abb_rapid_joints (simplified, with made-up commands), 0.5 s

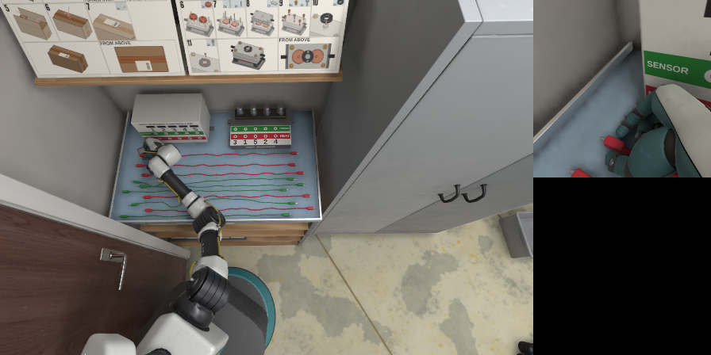R joints 34 29 70 36 -50 45, 661 -433 915, 47 52 -72, 73 -68 -1, 10, tips 15 29 124, 15 64 125, 6 44 75, -10 40 66, -21 39 60. Torso joints 354. Base. Camera -114 -293 2094, 20 -28 -94, -83 -56 -1
MoveAbsJ [33.8,29.0,69.5,36.0,-49.8,45.4], v10, fine, tool0;
g_MoveTo 9.6;
Set_thumb [15.3,29.2,124.3];
Set_index [15.4,64.1,125.4];
Set_middle [6.1,43.7,74.6];
Set_ring [-9.8,40.0,66.4];
Set_little [-21.2,38.7,59.9];
Set_torso [353.8];
Set_base [0.0,0.0,0.0];

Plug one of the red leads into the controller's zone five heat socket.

MoveAbsJ [34.0,28.6,68.3,35.8,-48.8,44.8], v10, fine, tool0;
g_MoveTo 5.8;
Set_thumb [15.2,34.2,124.3];
Set_index [15.6,59.8,125.2];
Set_middle [6.0,43.5,75.0];
Set_ring [-9.9,40.0,66.5];
Set_little [-20.5,38.7,60.0];
Set_base [0.0,-0.1,0.0];
